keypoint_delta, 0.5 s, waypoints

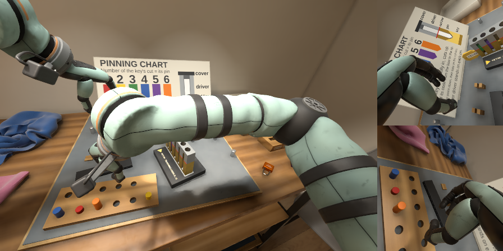R -150 290 208, 2 100 0, -82 1 57, 14, tips 14 20 90, 15 56 91, 5 37 62. L -183 176 302, -4 100 9, -48 6 -87, 36, tips 13 -15 105, 18 -64 105, 3 -64 106. Base. Head -16 17. Camera 372, 5 57 82, 100 -9 0

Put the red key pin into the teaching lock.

R447532453496499495504500490t500502500i499501500m500500500 L500500500t500500500i500500500m500501500 B500500500
